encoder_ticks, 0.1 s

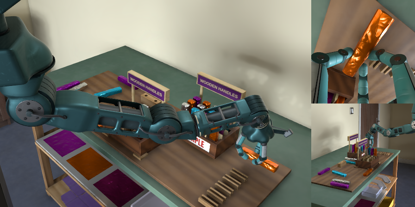R joints 4 65 37 24 -69 142, 727 0 74, 0 1 -100, -84 -54 -1, 28, tips 0 -31 153, 16 9 150, -16 9 150. Torso joints 562. Base. Camera 182 -732 834, 23 81 -55, 97 -26 2
2092,2790,2467,2324,1257,3662,28,0,-31,153,16,9,150,-16,9,150,562,0,0,2048

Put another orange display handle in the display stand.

2093,2771,2513,2329,1224,3661,14,0,-15,147,6,3,145,-6,3,145,562,0,0,2048
